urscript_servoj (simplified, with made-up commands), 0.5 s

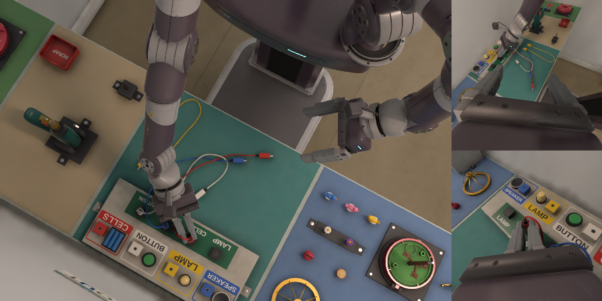R joints -13 60 69 18 -71 -29 -138, 576 39 69, 49 59 -64, 77 -64 0, 12. L joints 47 8 42 133 77 54 -18, 287 174 298, 43 -69 -58, -90 -39 -21, 94. Torso joints 825. Base. Camera 606 147 1385, -19 -10 -98, -48 87 1
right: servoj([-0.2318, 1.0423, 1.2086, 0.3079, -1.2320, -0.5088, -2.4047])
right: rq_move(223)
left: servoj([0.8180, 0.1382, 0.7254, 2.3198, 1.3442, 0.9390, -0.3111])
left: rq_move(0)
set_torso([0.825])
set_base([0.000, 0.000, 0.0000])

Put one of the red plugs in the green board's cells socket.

right: servoj([-0.2321, 1.1419, 1.1587, 0.2690, -1.2235, -0.5094, -2.4145])
right: rq_move(255)
left: servoj([0.8105, 0.1411, 0.7223, 2.3156, 1.3471, 0.9395, -0.3036])
